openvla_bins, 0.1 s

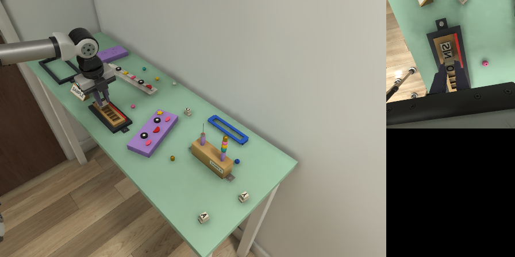R -309 -98 884, -3 61 79, 74 -52 43, 17. Base. Camera 629, 1 -70 -71

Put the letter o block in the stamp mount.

128 131 131 129 128 127 0 128 128 128
